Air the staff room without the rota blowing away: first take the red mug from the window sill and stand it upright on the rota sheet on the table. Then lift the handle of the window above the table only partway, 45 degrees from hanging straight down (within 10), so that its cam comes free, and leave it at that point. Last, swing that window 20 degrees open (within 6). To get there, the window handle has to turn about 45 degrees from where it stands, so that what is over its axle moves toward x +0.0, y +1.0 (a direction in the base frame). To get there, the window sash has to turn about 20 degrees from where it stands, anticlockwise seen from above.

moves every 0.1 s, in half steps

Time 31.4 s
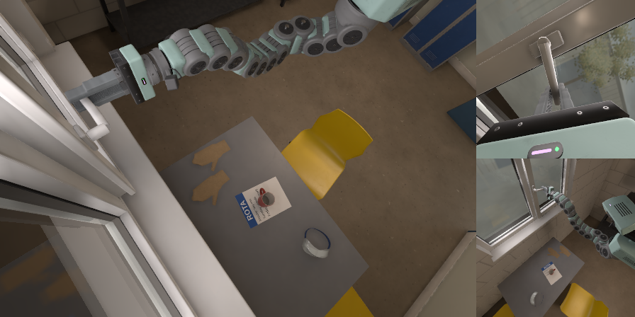C569 R444620309418503443485403517017e537654377

R506496508
R500496502500498502500
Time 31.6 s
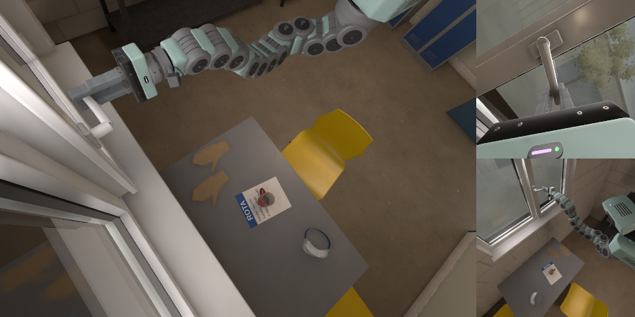C569 R445620310418502443485403518017e538655378

hold
hold
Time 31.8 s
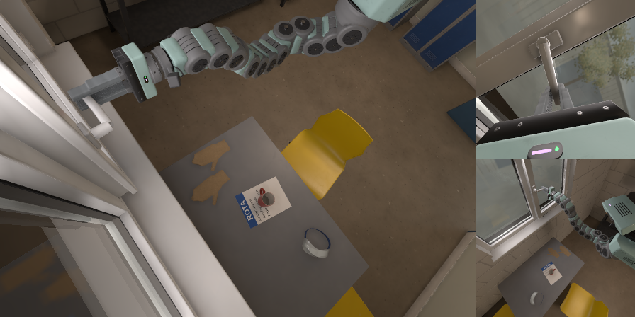C569 R445620310418502443485403517017e538655378

R500510496494500496500
R502522494486500490500
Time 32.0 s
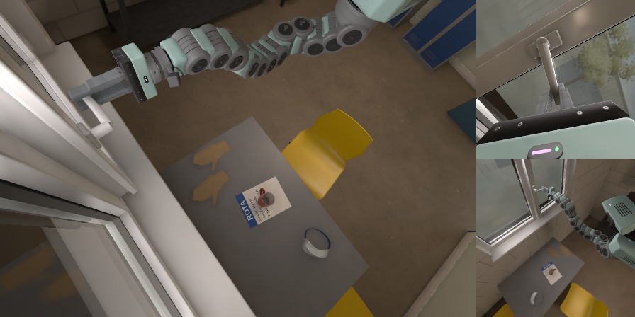C569 R445620310418501443485403520017e538656378

R506534490476500482500
R508546486472500474500
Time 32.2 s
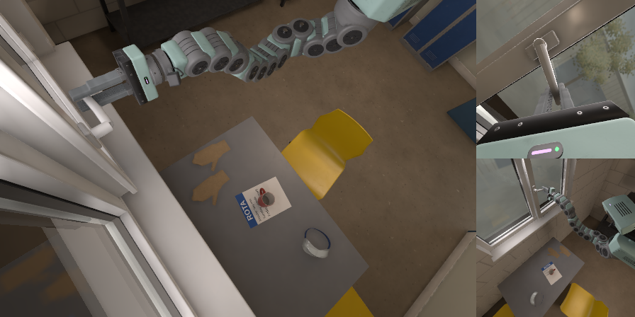C569 R445621310418500443480406528018e539658376

R512552482472498470500
R514552480473498468500
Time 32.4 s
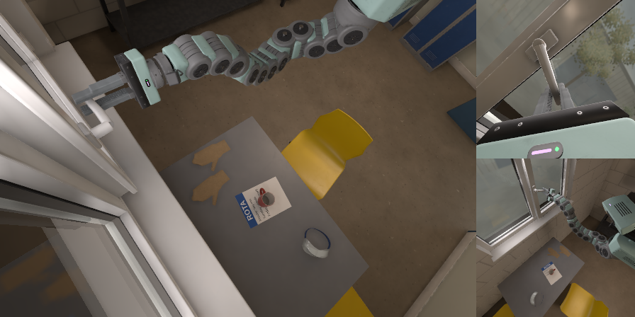C569 R446623309418501443473411537018e540661375

R516552476471498468500
R516552472470498470500
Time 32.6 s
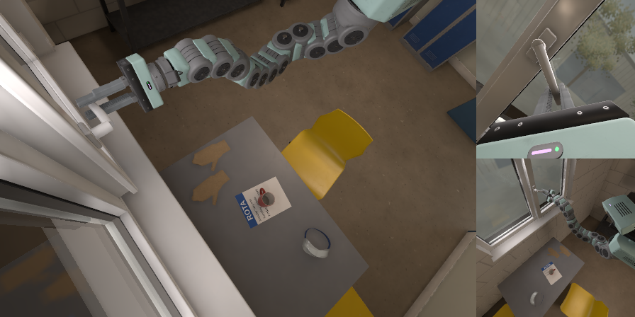C569 R447626308418502443465418546019e541663373

R520550470472496470500
R522546470472496470500
